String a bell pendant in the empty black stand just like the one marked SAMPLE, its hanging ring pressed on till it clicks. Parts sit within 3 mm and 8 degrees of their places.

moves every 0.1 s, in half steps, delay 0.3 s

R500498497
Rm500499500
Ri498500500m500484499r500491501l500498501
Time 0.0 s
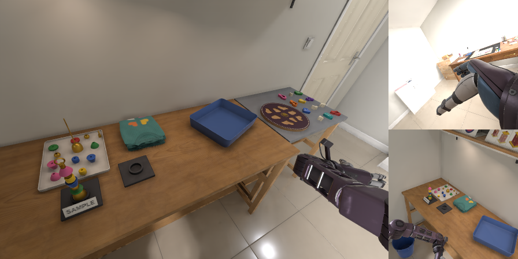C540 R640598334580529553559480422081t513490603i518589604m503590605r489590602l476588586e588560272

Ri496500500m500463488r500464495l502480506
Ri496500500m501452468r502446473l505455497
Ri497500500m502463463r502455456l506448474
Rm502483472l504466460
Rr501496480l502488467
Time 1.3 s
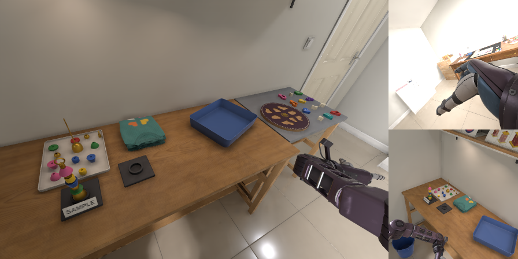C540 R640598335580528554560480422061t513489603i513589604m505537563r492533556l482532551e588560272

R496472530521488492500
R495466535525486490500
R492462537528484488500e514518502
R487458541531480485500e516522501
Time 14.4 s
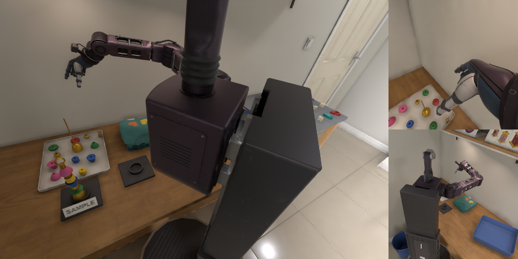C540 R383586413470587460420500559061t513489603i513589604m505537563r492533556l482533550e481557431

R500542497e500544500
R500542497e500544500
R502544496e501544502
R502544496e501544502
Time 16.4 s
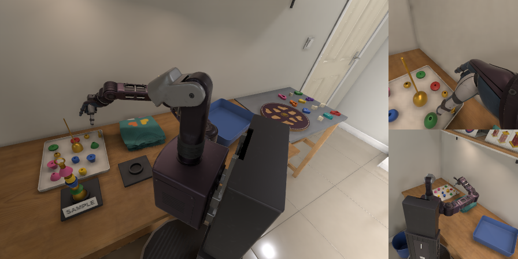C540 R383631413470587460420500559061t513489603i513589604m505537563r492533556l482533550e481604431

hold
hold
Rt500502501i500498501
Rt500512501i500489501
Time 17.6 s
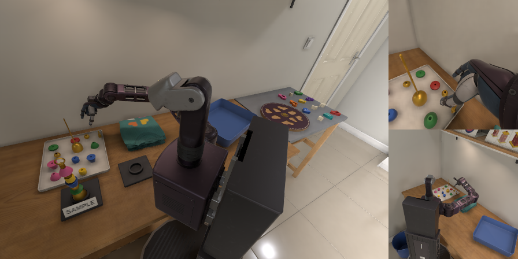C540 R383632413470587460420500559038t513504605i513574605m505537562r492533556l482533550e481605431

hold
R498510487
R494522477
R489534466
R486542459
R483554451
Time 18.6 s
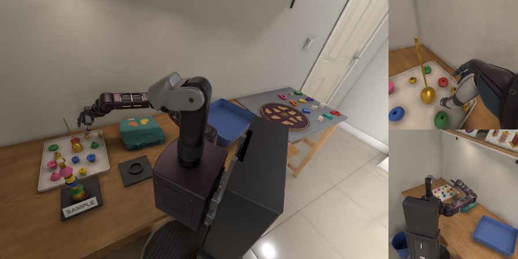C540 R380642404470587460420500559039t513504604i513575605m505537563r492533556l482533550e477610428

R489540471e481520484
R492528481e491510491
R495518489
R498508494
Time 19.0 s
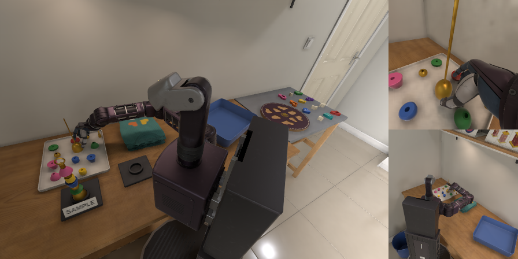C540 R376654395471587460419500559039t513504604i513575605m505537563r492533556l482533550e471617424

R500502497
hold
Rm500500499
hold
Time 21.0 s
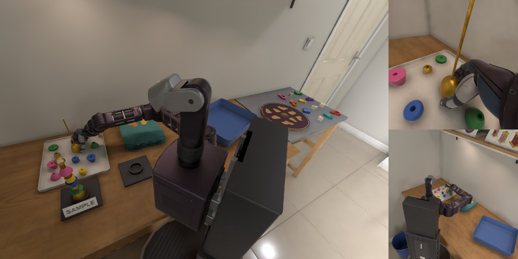C540 R374659392471587460420500559039t513504604i513575605m505537563r492533556l482533550e469618422

Rt500504500
Rt500504500i500495500
Rt500504500i500495500
Rt500501500i500499500
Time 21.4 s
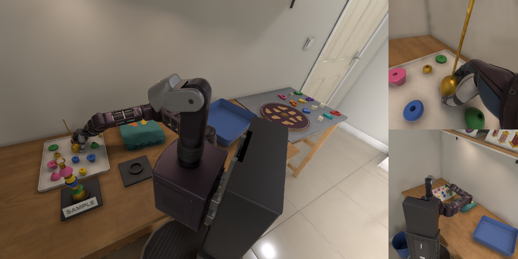C540 R374659392471587460420500559029t513510604i513567605m505537563r492533556l482533550e469618422

Rt500506500i500495500m500500499r500501499l500500499
Rt501511499i501490498m500500497r500500497l500500498
Rt501513499i501488498l501500498
Rt501513498i501487498m500500497l501500498
Rt501512499i501490499m500500497r500500498l501501498
Rt500507499i500494499r500500498
Rt500506499i500495499m500500497r500500498l500500498
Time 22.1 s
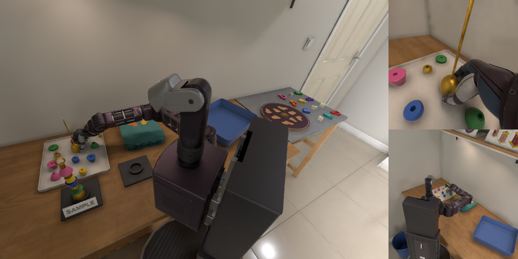C540 R374659392471587460420500559026t513512604i513564605m505537560r492533553l482533548e469618422

R499494498r500501498l500500498
R499486498
R505472497t500506500l500501499
R513460494500498500500
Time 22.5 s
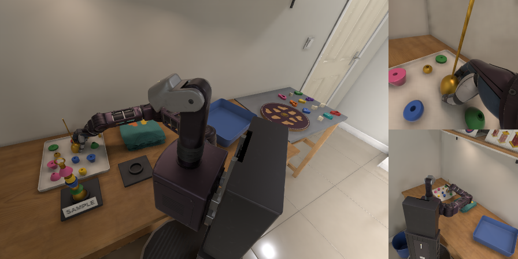C540 R374659392471587460420500559026t513512604i512564605m505537557r492533551l482533546e469618422

R530456491500492500500i501493500
R553458482500482500500t500508499i501492499r500501499
R570468478500474500500t500509499i501491499m500501499e551478538
R576480476500466500500t500511498i501490498m500501498r500501498l500501499
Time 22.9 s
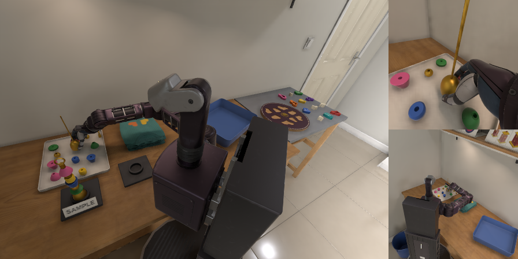C540 R376653391471587460419500558026t513512605i512564605m505537556r492534550l482534545e469616423

R576488476500462500500t501512498i502489498
R575492474499462498500t501513498i502487498m500500498l500501499
R575494474499462498500r499501499l500500499
R575498474499462498500
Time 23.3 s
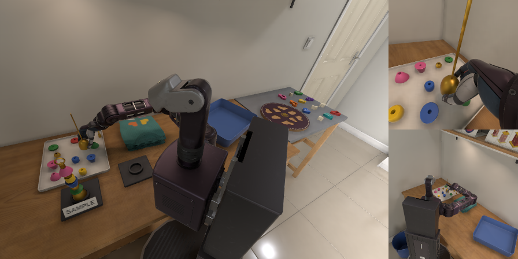C540 R390647387479587455409499541026t512512604i513564605m505538555r492535548l482535544e479612430

R576500473500462500500
R578500475500462500500
R578498475499460498500e544494513
R576500473499460498500e544490513
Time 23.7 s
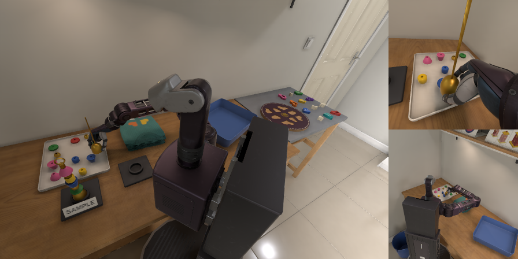C540 R406646382492587451401500515026t512512604i513564605m505538553r491536547l482535543e490612434

R575502474500462500500e537500508
R576502473500462500500e536506506
R576502473499462498500e533502506
R572504474499464498500
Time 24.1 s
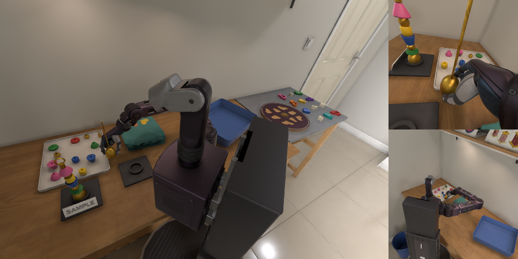C540 R423646377506587451401500488026t512512604i513564605m505538553r491536547l482535543e499611437

R566508476499468498500
R561510479499474498500
R547514484500482500500
R529518489500490500500
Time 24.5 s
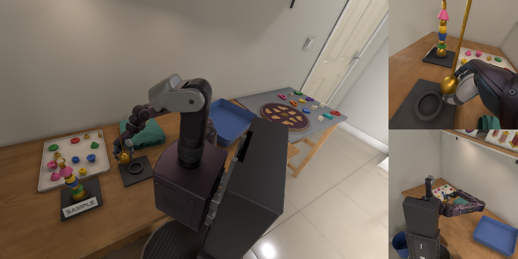C540 R439647371518587454407500463026t512512604i513564605m505538553r491536547l482535543e506611439

R513516494
R504508495499498498500t502513499i500488498
hold
hold
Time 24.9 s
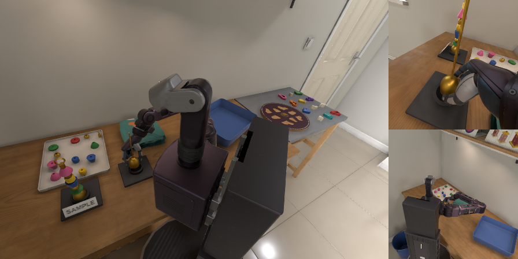C540 R447650369523587456412499453026t512512604i513564605m505538553r491536547l482535543e511613439

hold
hold
hold
R499500498
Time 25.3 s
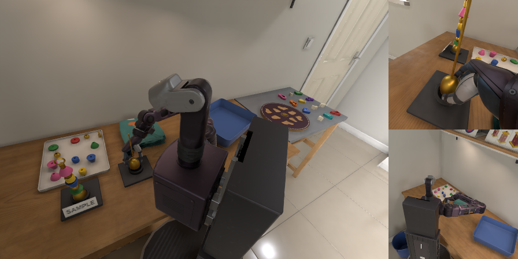C540 R448651369524587456412500452025t513513605i512564605m505538553r491536547l482535543e511613439

hold
R499500498
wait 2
R500500497t500512498i502487498
R505502497
R507506495
R505508497
R502508499
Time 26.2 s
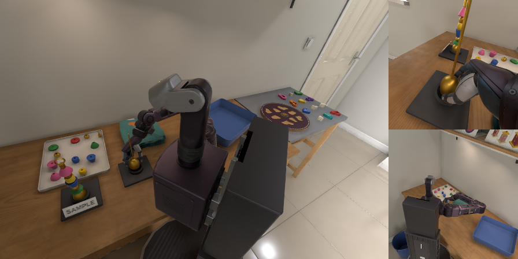C540 R448651369524587456412500452025t513513605i512564605m505538553r491536547l482535543e511613439

R500510497
R500510497
R499510498
R500506500
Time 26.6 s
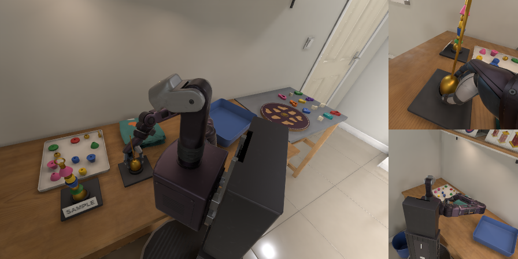C540 R448653368524587456412499452026t513512605i513563605m505538553r491536547l482535543e512614439

R500498497t498513498i501488498
hold
hold
hold
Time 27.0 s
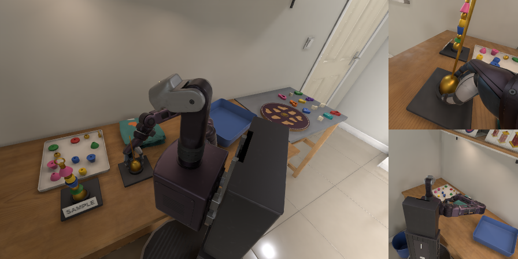C540 R448654368524587456412500452026t514512605i513563606m505538553r491536547l482535543e511615439

hold
hold
Rt500508499i501492499
Rt500501500i500499500
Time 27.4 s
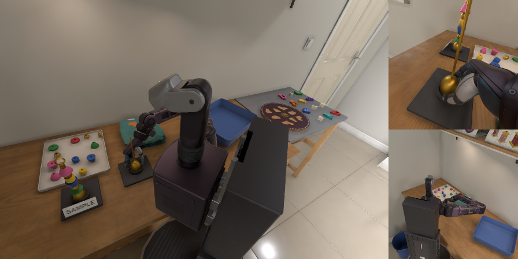C540 R448654368524587456412500452026t512512605i512563606m505538553r491536547l482535543e511615439

Rt500498500i500502500
Rt500496500i500504500
Rt500493500i500508500m500500501r500499501l500500501
Rt500495500m500499505r500500503l500499503
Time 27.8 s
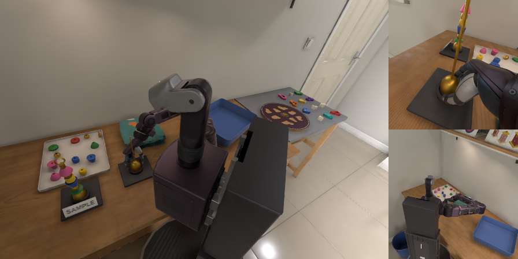C540 R448654368524587456412500452027t512512605i512565606m505538553r491536547l482535543e511615439

Rt500498500i500504500m500499506r500499504l500499502
Rm500499506l501498504
Rm500500505r501498504l500500503
hold
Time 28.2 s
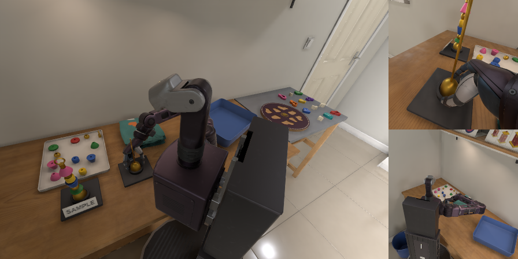C540 R448654368524587456412500452036t512506605i512572606m505537556r491536549l481534545e511615439

Rr500499503l500500501
Rr500500502l501499502
hold
R497498502t500499500i500501500r500500501
R492494513
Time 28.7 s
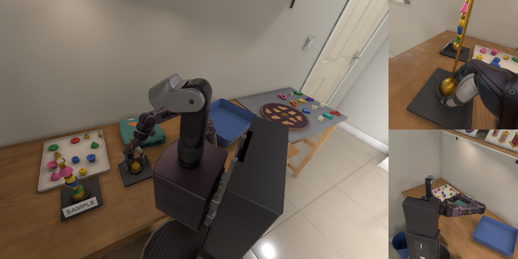C540 R448654368524587456412500452035t512506605i512572606m505536562r492534554l482534548e511615439

R482488523
R463484531500502500500
R441484534500510500500
R422484535498524501500
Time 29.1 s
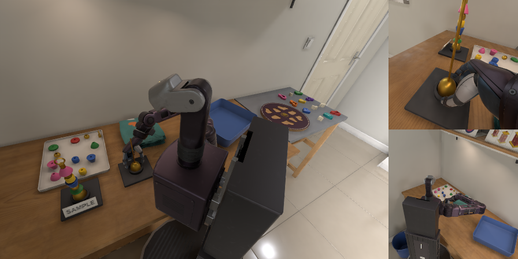C540 R447653370524587456412500452036t512506605i512573606m505537562r492534555l482533550e512614439

R409486535496536501500
R404490531494546502500
R402492528494550502500e461492493
R401492526494550502500
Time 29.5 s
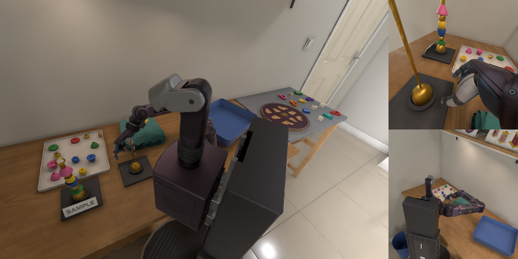C540 R434650378518586452407499463037t512506605i512573606m505537562r492534555l482533550e507614438

R402494525495550503500
R403496522495552503500
R402494520493552505500
R402494520492550503500
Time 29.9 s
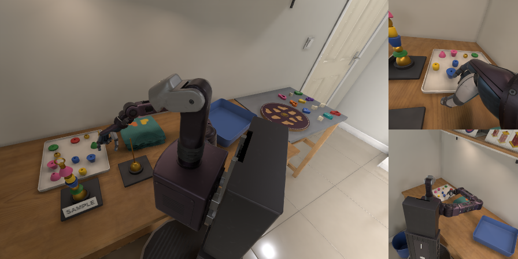C540 R412648384500583445400498496037t512506605i512573606m505537562r492534555l482533550e498613437

R401494519494550502500
R402496518495552503500
R402496518495552503500e432506460
R402496518494552502500e425508450
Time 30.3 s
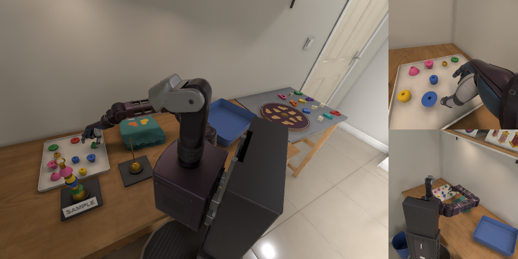C540 R391647390479580444405498532037t512506605i512573606m505537562r492534555l482533550e487614433

R403496515495548503500e425508443
R412500511495542503500e431504441
R425502509497532502500
R445508502500520503500
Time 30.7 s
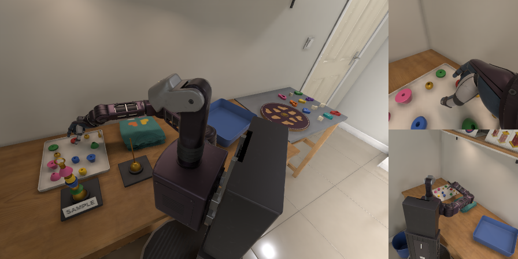C540 R370647394460578452423499564037t512506605i512573606m505537562r492534555l482533550e472615425

R463510499501510502500
R483508497
R496502498501502502500
hold
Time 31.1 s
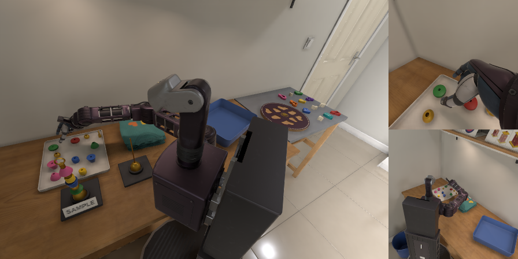C540 R355648397450576459437500577037t512506605i512573606m505537562r492534555l482533550e459616413

R500498497
hold
hold
hold
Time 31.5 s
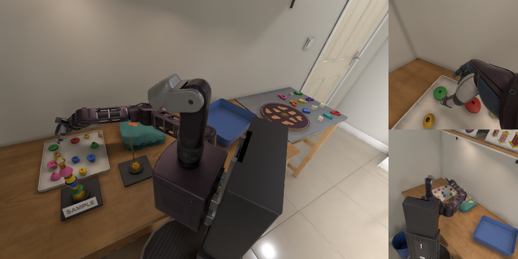C540 R354648397449576460438500578037t512506605i512573606m505537562r492534555l482533550e457617411

R502496496
hold
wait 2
R495508493t501501500
R489520488t501506500i501496500m500500499r500500499l500500499
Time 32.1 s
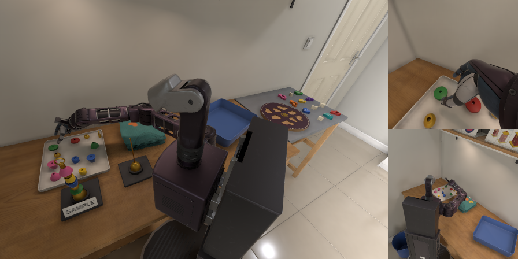C540 R354648396449576460438500578037t512506605i512573606m505537562r492534555l482533550e457616411

R480530482t500503500i500497500m500500501r499500500l500500501
R478536479t500503500m499500500r500500499l500501500
R480536482t500499500i500501500m500500501r500500501l500500501
R485532486i500500499
R490524490t500499500
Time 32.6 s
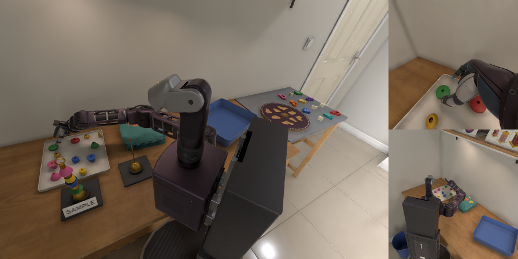C540 R351652395449576460437500578032t513509605i513570606m505537562r492534555l482533549e455618408

R494516492i500499500
R498506494
hold
hold
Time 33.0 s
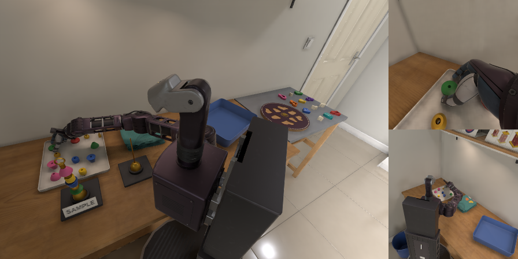C540 R348659392449576460437500578032t513508605i513570605m505537563r492534556l482533550e452622402

hold
R500500497500500500500t499505500i500495500
hold
Ri500495500
Rt499504500i500495500
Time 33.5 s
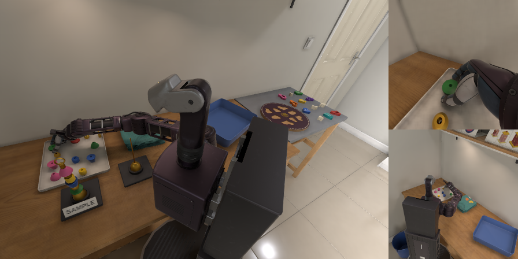C540 R347660392449576460438500578032t513509605i512570605m505537563r492534556l482533550e451622401

Rt499504500i500494500
Rt499504500
Rt499504500i500494500
Rt499502499i500497499
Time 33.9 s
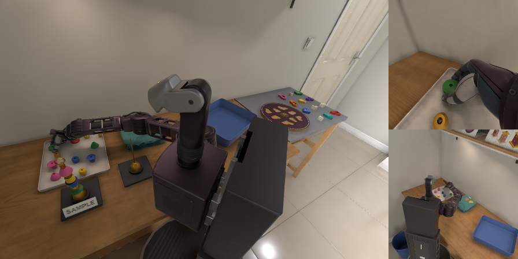C540 R347660391449576460437500578025t513513605i513564606m505537563r492534556l482533550e451622401

Rt500506499i501493499m500500499r500500498l500500499
Rt500511498i501489497m500500497l501500498
Rt500510498i501491498r500500497
Rt500509499i501493499m500500497l501500498
Rt499505500i500497500m500500497r500500498l500500498
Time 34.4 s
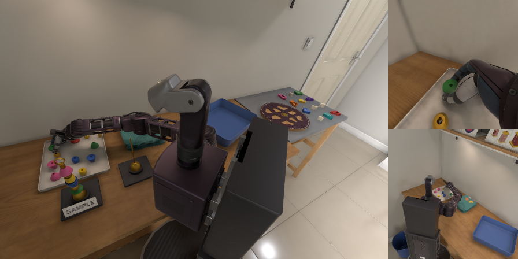C540 R347660391449576460438500578022t513514604i513560605m505537562r492534555l482533550e451622401

Rr500500498l500500498
Ri500496499m500500498
R502492499t499506499i500494499m500500498r500501498l500501498
R502480499t500507499i501493499
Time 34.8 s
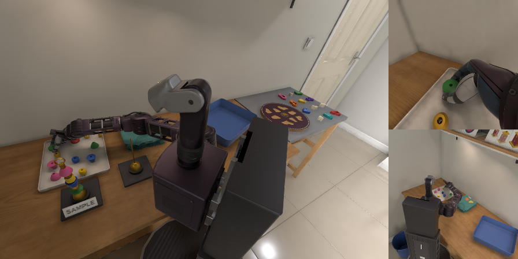C540 R347660391449576460438500578021t514515605i513561606m505537558r492533552l482533547e451622401

R504462499t500506499m500501498r500501498
R513444498t501504499i501496499m500500499r500501499e507468524
R531428503500494500500i500496499m500500501
R551416506500484500500t501505499r500500501
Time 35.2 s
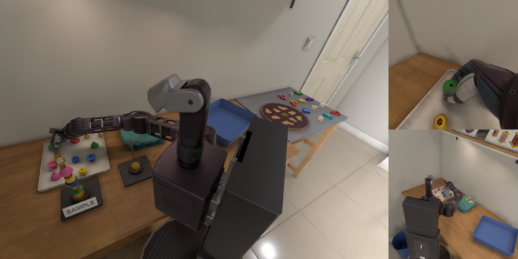C540 R347657392449576460438500578021t513515605i513560606m505537556r492534550l482534545e452622401

R567412509500472500500t500506499i500495499
R581408511499462498500t500507499i501493499r499500500
R588408514499456498500t500508499i501492499m500500499r500501499
R591410511500454500500t500509499i501491498m500500498r500501498l500501499e570460561
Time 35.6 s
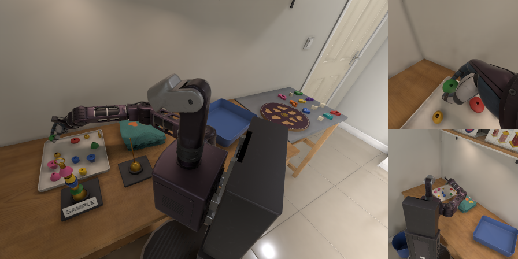C540 R355642392452576456432500573022t513514604i513561605m505537556r492535550l482534545e456615410

R595414509500452500500t501510499i501491498
R599418506499452498500m500500498r500501498l500501498
R603426501499452498500m500501498
R607434496498452501500
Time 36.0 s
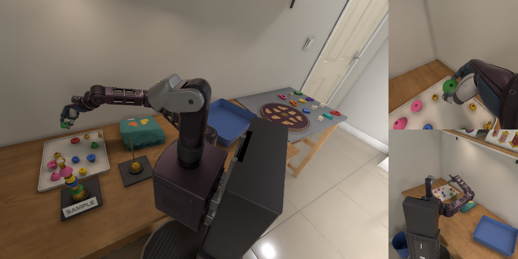C540 R374624395467576444413500550021t513515604i513560605m505537555r492535549l482534545e471607425

R613446486498452501500
R617460479500452500500
R619476470499452498500e559500522
R617492461499452498500
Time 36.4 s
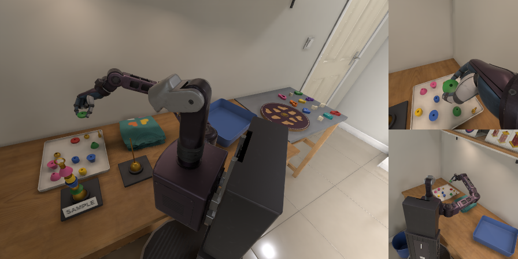C540 R396609395487576436402499519021t514515605i513560605m505538553r492536548l482535543e484603432

R613502455499452498500
R610510452499454498500
R600512454500462500500
R583510458500472500500
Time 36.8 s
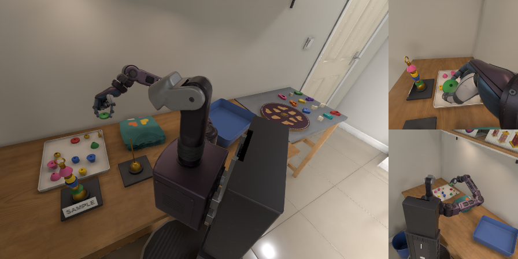C540 R422606388509576436401500486021t514515605i513560605m505538553r492536548l482535543e496603437

R560508463499482498500
R539508468499490498500
R521506478
Rt500506499i501494499
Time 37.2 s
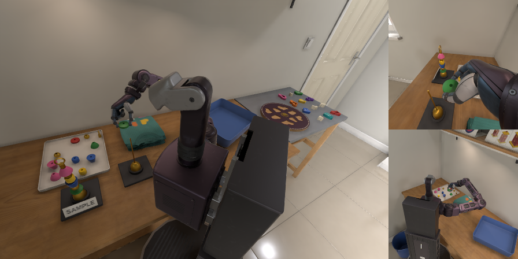C540 R441608379523576440407500463021t514515605i513560605m505538553r492536548l482535543e506606439

R501500494t499504499i500496499m500500501r500499501l500500501
Rm500499502r500499502l500499502
R499500498500498500500m500499503
Rt500505500l501499502
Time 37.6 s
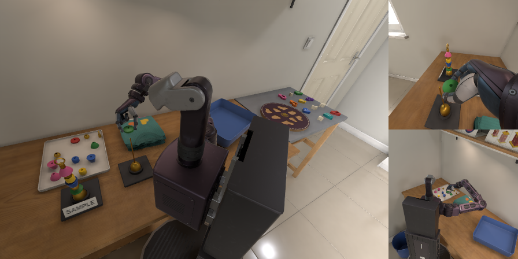C540 R445609375525576440408500461022t514515604i513560605m505538553r492536548l482535543e508607439

hold
R501498494
R503498490
R504500488
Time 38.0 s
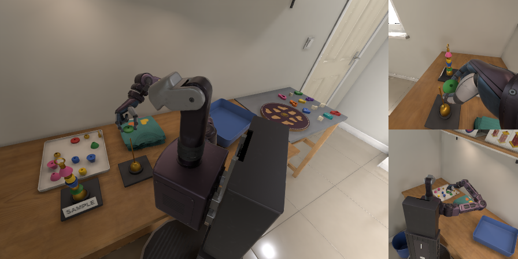C540 R445609375526576440408500460022t513514604i512560605m505537556r492535550l482534545e508607439

R504500488
R505500487
R505500487
R505500489
